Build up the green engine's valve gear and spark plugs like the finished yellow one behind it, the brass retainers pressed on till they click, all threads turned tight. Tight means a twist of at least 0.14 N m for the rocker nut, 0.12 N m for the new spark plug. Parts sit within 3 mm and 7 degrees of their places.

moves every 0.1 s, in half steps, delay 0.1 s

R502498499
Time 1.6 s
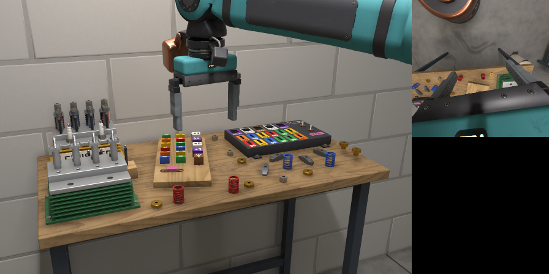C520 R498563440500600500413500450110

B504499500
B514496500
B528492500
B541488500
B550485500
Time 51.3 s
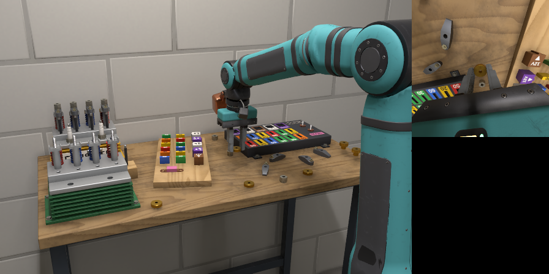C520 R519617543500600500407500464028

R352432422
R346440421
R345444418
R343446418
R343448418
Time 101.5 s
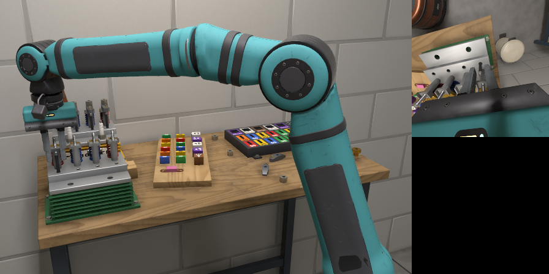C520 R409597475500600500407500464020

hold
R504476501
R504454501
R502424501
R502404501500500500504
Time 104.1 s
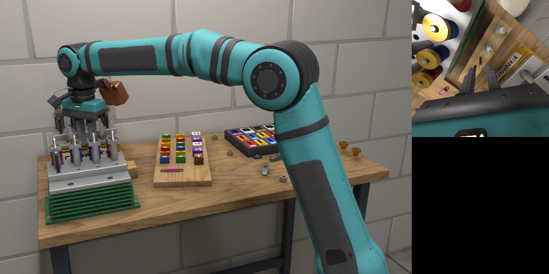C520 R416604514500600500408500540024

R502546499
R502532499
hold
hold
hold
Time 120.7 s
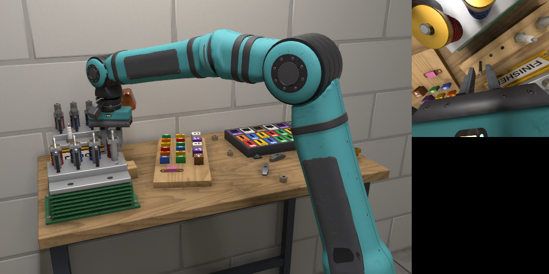C520 R432611520500600500400500502025

R502496501500500500476
hold
hold
hold
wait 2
R502476499
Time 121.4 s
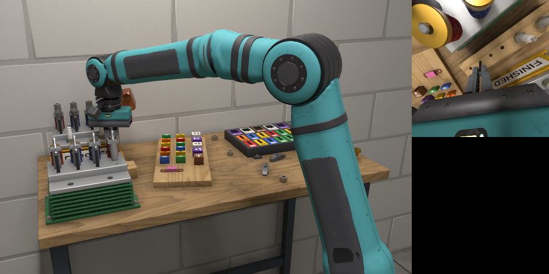C520 R432611520500600500400500502006

R502452499
R503410497
R505376491500498500500
R510350474500492500500
R517340451500484500500
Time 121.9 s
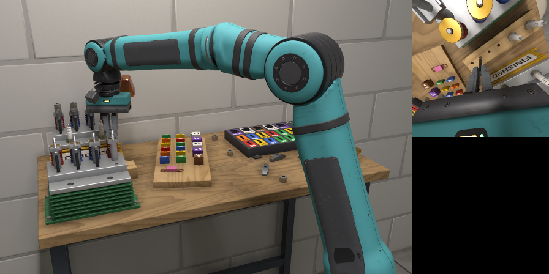C520 R432598520500600500400500501006

R524344426500474500500
R531352405500468500500
R535368391500464500500
R536386386498462499500
R535418391498462499500
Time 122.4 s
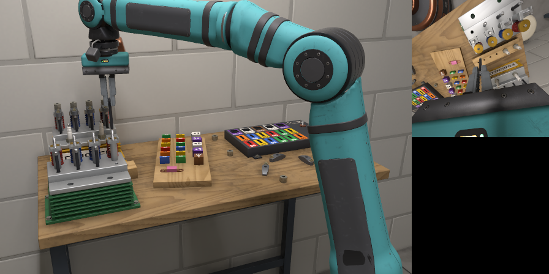C520 R436570504500600501401500483006

R531454405498466499500
R524504428500474500500
R517548451500484500500
R511586472
R506606485
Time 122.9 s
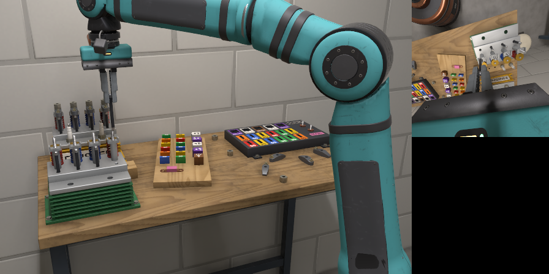C520 R441569488500600500407501464006

R506600493499498502500
R505580497
R504548499
R502524499
R502508499500500500500
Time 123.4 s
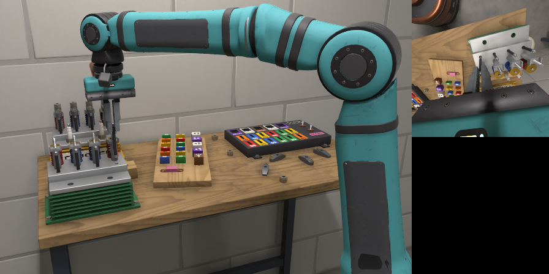C520 R441583487500600500407500464006

hold
hold
hold
R502510499
R502526499
R502544499
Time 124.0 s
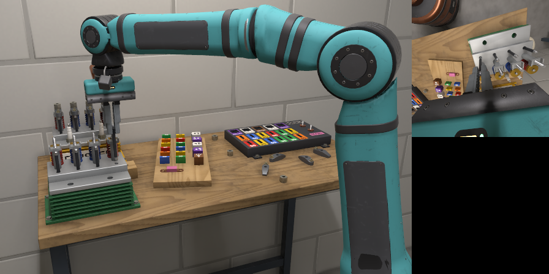C520 R441585487500600500407500464006

R502556501
R502554501
R502546499
R504528499
hold
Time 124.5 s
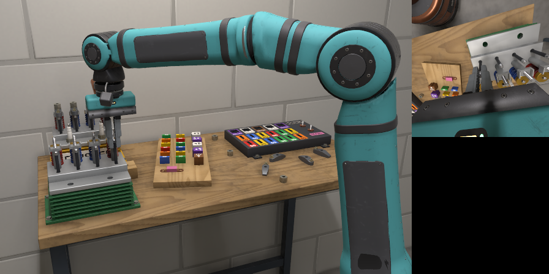C520 R441595487500600500407500464006

hold
hold
hold
R502498499500500500514
hold
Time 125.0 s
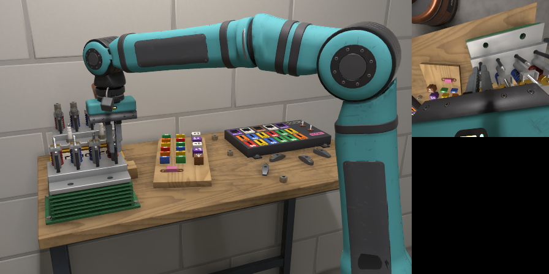C520 R441596487500600500407500464006

hold
hold
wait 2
R502476501
R502454501
R506428502
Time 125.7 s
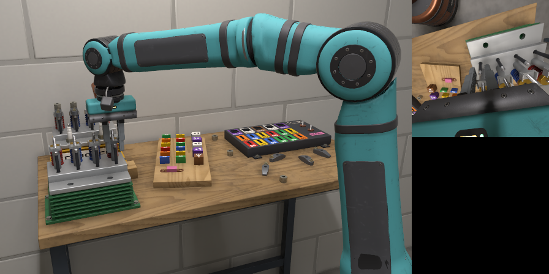C520 R441594487500600500407500464020

R513414504500502500518
R536422513500506500500
R562440525500510500500
R597470539500516500500
R626498552500520500500
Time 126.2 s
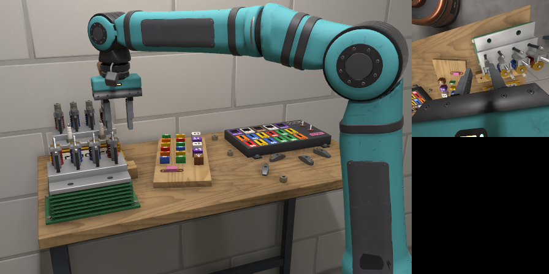C520 R447582490500600500406500467038

R645524560500522500500
R654540563500524500500
R656548563500524500500
R656552563502524499500
R656554565502524499500
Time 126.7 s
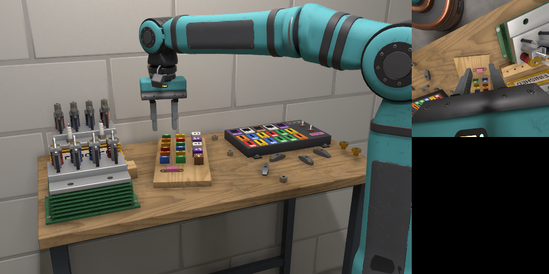C520 R477589503499600499401499483038

R656556565502524499500
R656558565501526498500
R658558566501526498500
R656558565501526498500
R656558565502524499500
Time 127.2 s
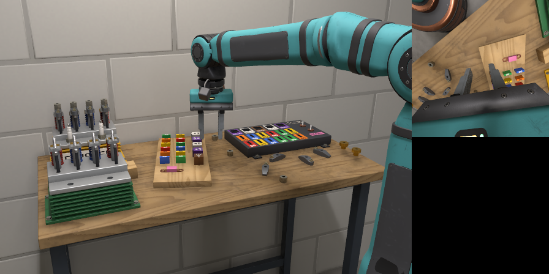C520 R504599514500600499400500498038

R656556563502524499500
R654556563502524499500
R641558559501522498500
R621560551501520498500
R587560536
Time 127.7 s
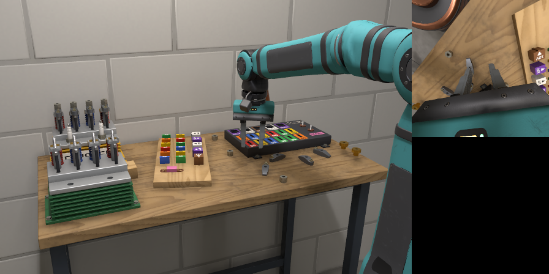C520 R533610526499600499401499514038

R554554520501508498500
R528538511
R511520503
hold
hold
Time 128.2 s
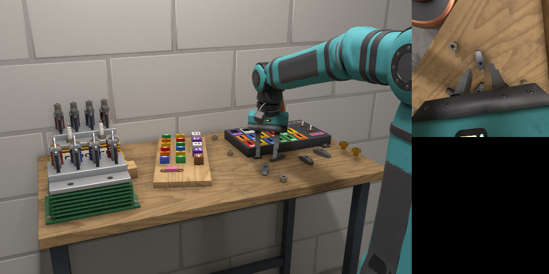C520 R542619530500600499402500519038

R501500498
hold
hold
hold
R499498498
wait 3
R499520498
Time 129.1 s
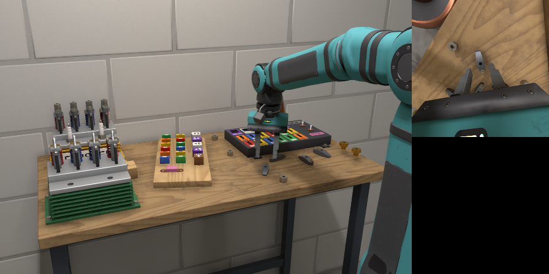C520 R542619530500600500402500519038

R499542498
R501556498
R501556498502500501500
R501540498
hold
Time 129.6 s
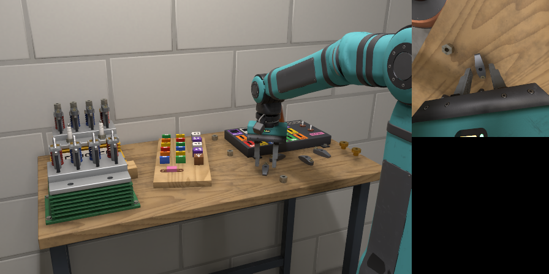C520 R542627530500600500402500519038

R501508498
hold
hold
R501498498500500500462
hold
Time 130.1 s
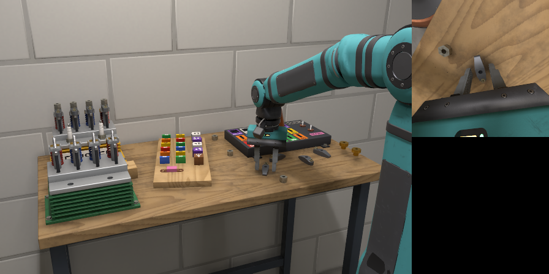C520 R542629530500600500402500519035

hold
hold
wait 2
R501474498
R499448498500498500500
R495412496500494500500
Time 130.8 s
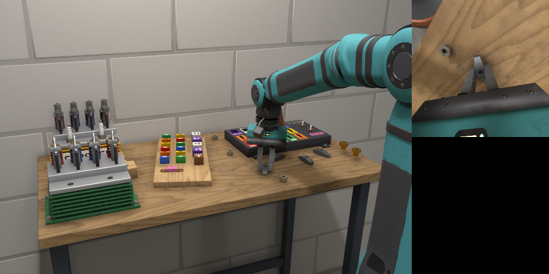C520 R541627530500600500402500519020

R484386491500486500500
R455376482500464500500
R424380469500440500500
R392396457500416500500
R373414450499400502500
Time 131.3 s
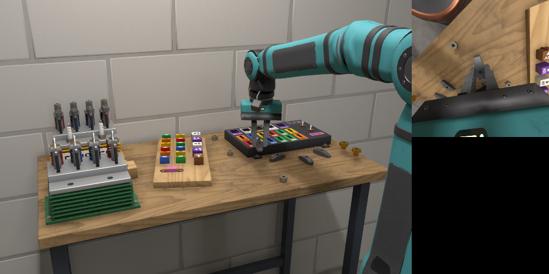C520 R534607527501600500400501498020

R360432446499390502500
R355446442498386501500
R352454443498384501500
R351458441498382501500
R351460441499382502500
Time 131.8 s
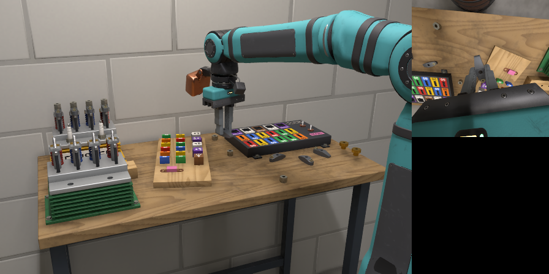C520 R507595517501600500427501431020

R351462441499382502500
R351462441498382501500
R350462443498382501500
R350462443498382501500
R352462443498382501500
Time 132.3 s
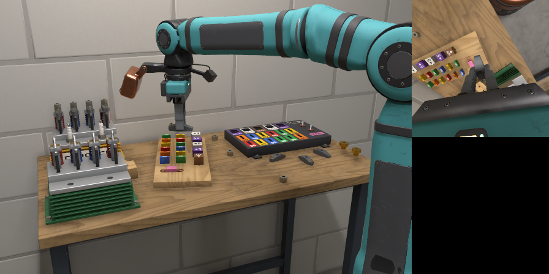C520 R475587506501600500506500400020

R353462441498382501500
R351462441498382501500
R351462441498380501500
R350462443498380501500
R352462443498382501500
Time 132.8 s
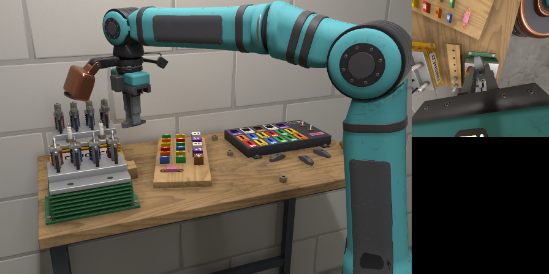C520 R449580496501600500570500429020

R352462443498382501500
R352468443499382502500
R354476444499384502500
R369494448499394502500
R388512456500410500500
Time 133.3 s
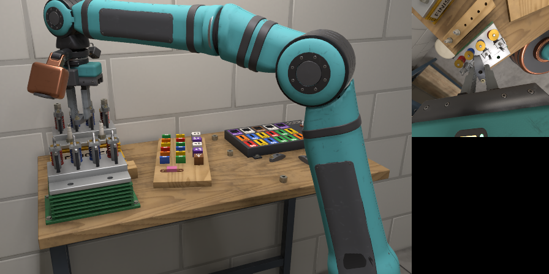C520 R420574485500600500600500500020

R422530468500436500500
R454538480500460500500
R480530490
hold
R499504498
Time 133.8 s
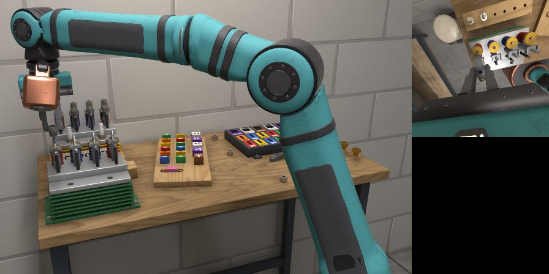C520 R407580480501600500593499536020

R501500498
hold
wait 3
R504496499
R506494500
hold
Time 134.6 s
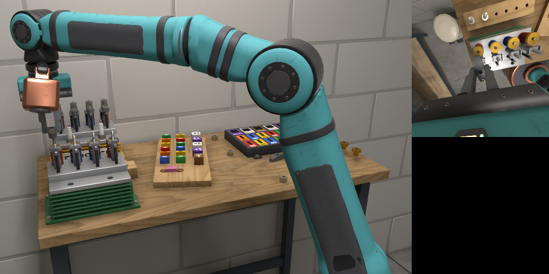C520 R407581480500600500593499536020

hold
R504496501
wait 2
R502508499
R502518499
R502532499
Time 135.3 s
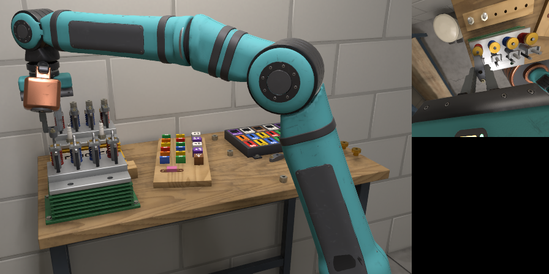C520 R407581480500600500593500536020

R502540499
R502538499
R502536499
hold
R504508499
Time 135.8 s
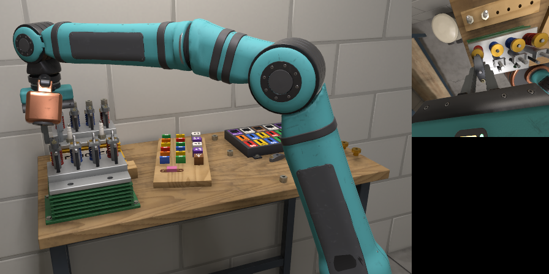C520 R407588480500600500593499536020

hold
hold
hold
R502498499500500500510
hold
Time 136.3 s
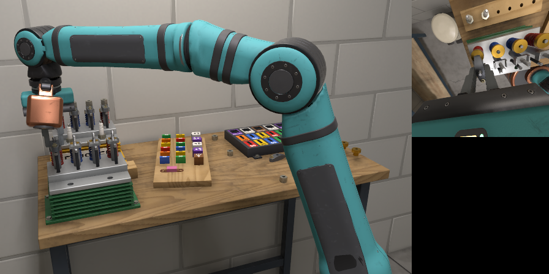C520 R407590480500600500593500536020

hold
hold
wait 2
R504474499
R504450499499500502508
R511426503
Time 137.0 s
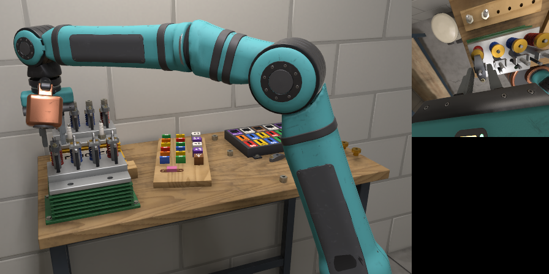C520 R407588480500600500593500536030

R522416509500504500500
R553428524500512500500
R586448540500522500500
R620478559500530500500
R645502568500534500500
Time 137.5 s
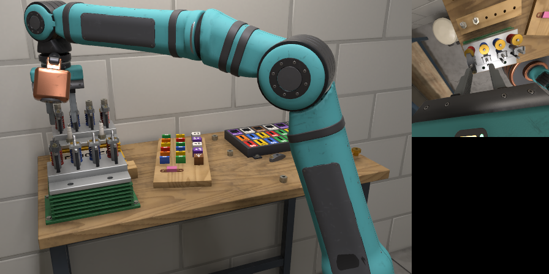C520 R418576486500600500596500528038

R657524576500538500500
R663534578500540500500
R664540578500540500500
R664544578501540498500
R664544578501540498500
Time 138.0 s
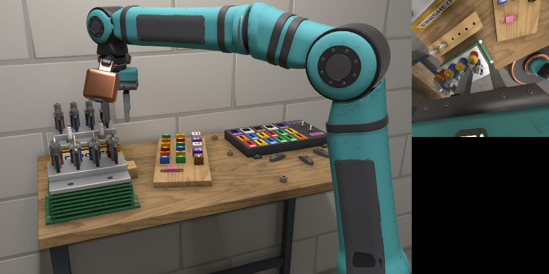C520 R448582501499600499600501502038

R664544578501540498500
R664544578500540500500
R664544578500540500500
R664544578502540499500
R663546578502540499500
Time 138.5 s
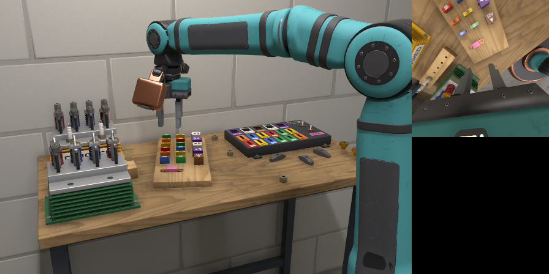C520 R480591516499600499597500475038

R663546578502540499500
R664546580501540498500
R664544580501540498500
R664544580501540498500
R662546580501540498500
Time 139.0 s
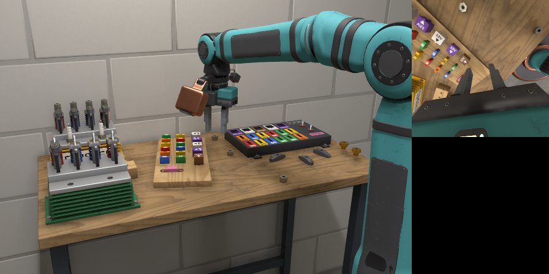C520 R511600532499600499587500450038

R662544580502540499500
R664546580501540498500
R660546579501538498500
R650548572501536498500
R630552562501532498500
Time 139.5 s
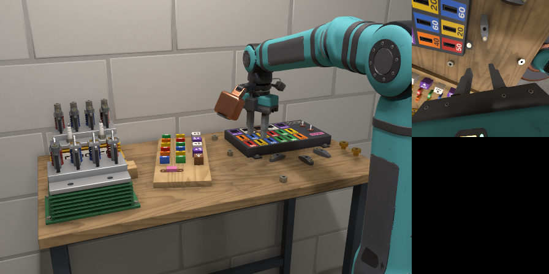C520 R542610547499600499571500429038

R595552545502522499500
R558550528502514499500
R529536515
hold
hold
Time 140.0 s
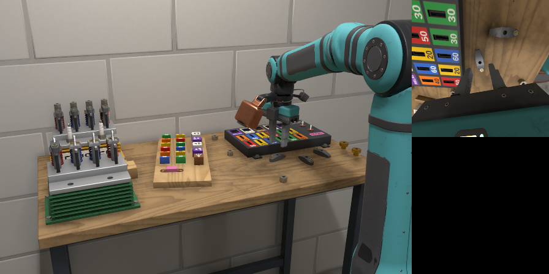C520 R554618553499600500563500422038

hold
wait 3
R497498497
hold
R497498497
hold
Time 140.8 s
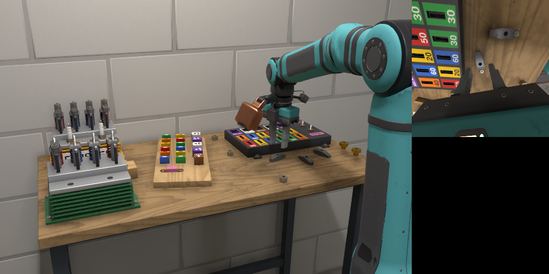C520 R554619553500600500563500422038

hold
R499520498500502500500
R499542498
R499556498
R501554498
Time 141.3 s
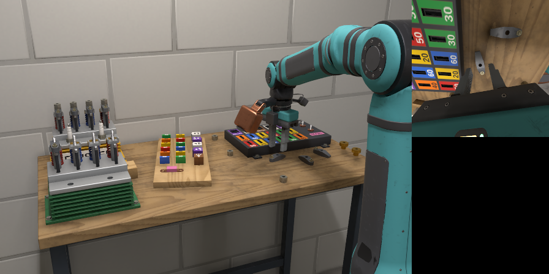C520 R554623553500600500562500422038

R501538498
R501520498
hold
hold
hold
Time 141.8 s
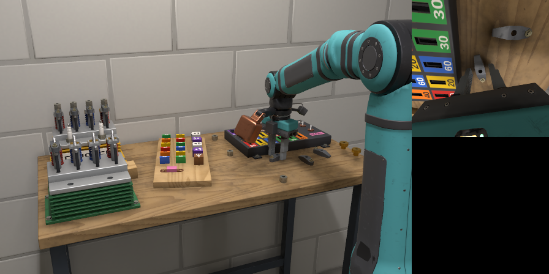C520 R554629553500600500562500422038

R501498498500500500462
hold
hold
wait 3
R499476498
R493454496500498500500
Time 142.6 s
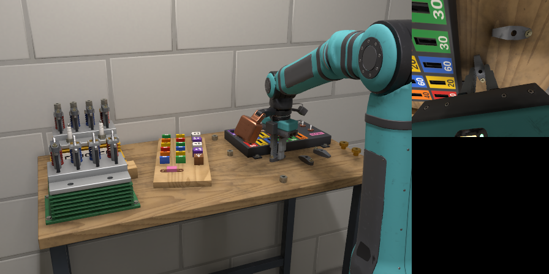C520 R554629553500600500562500422020

R472426483500492500500
R445408469500486500500
R410404452500476500500
R381412437500468500500
R360424429500464500500
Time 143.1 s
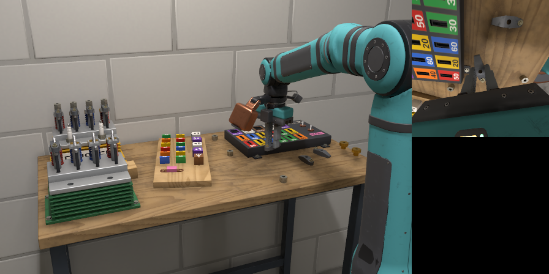C520 R547617549500600500567500426020

R352434422500460500500
R347442419499458502500
R345446418499458502500
R343448418499458502500
R343448418499458502500
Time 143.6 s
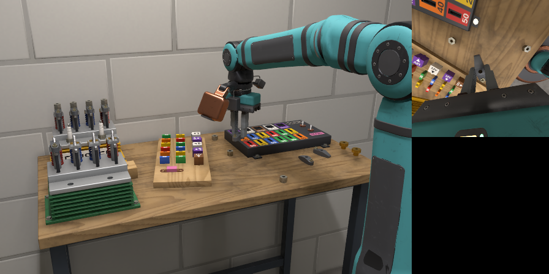C520 R519604535501600500584500446020

R343450418499458502500
R343450418499458502500
R343450418498458501500
R343450418498458501500
R343450418498458501500
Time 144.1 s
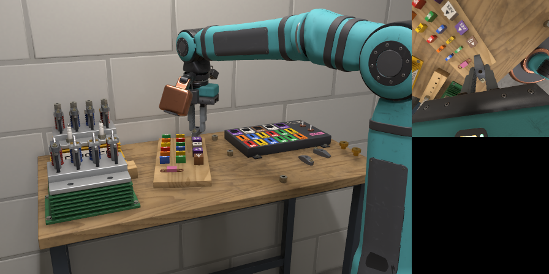C520 R489594520500600500596500471020

R343450418499456502500
R343450418500456500500
R343450418500458500500
R343450418499458502500
R345450418499458502500
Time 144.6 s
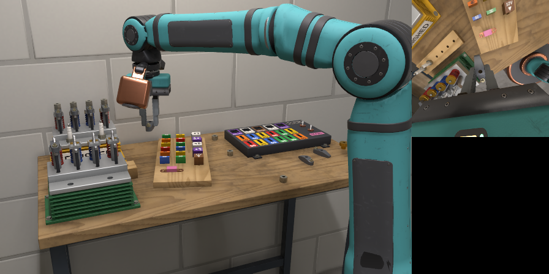C520 R458585505501600500600499499020

R346452421499458502500
R350458422499458502500
R364474430498462501500
R386490441499468502500
R421512458500478500500
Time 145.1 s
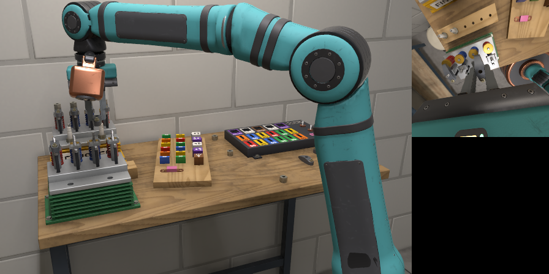C520 R428577490500600500596500527020

R452526473
R477524485
hold
R501504498499498502500
hold
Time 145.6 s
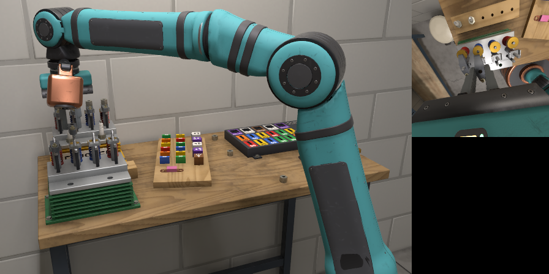C520 R417580484501600500593499536020

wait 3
R502496499
R504496499
hold
hold
R504506499
R504518499
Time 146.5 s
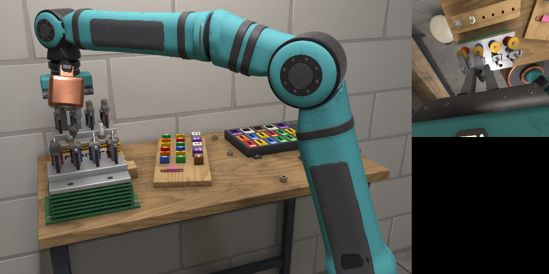C520 R418581484500600500593500537020

R504532499
R504540499
R504538499
R502532499
R504520499
